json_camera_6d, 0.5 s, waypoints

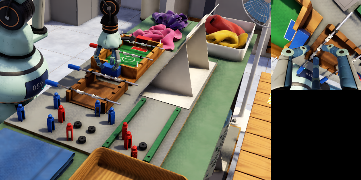R -106 -101 1353, -6 85 53, -32 49 -81, 38, tips 0 -27 146, 23 14 147, -23 14 147. Base. Camera 726, 6 -85 -52
{"arm": {"position": [-0.106, -0.101, 1.353], "rotation": [0.947, 0.218, -0.237, -0.316, 0.486, -0.815], "gripper": 0.038, "thumb": [0.000, -0.027, 0.146], "index": [0.023, 0.014, 0.147], "middle": [-0.023, 0.014, 0.147]}, "base": [0.000, 0.000, 0.000]}

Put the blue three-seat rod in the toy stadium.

{"arm": {"position": [-0.113, -0.082, 1.343], "rotation": [0.907, 0.265, -0.328, -0.417, 0.452, -0.789], "gripper": 0.039, "thumb": [0.000, -0.027, 0.146], "index": [0.024, 0.014, 0.147], "middle": [-0.023, 0.014, 0.147]}, "base": [0.000, 0.000, 0.000]}
